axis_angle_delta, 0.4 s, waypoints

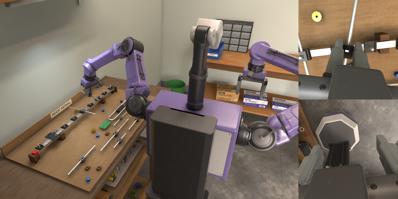R 381 -189 300, 0 0 -100, 0 -100 0, 94. L 315 723 133, 9 30 -95, 96 -28 0, 19. Base. Camera -698 -145 859, 78 35 -52, 40 -92 -1

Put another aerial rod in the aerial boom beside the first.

right position: 0.0 0.0 0.0
left position: -2.4 -1.3 -0.5; rotation: 0.00 -0.01 1.00 15.5; gripper: 0.0
base: 0.0 0.0 0.0
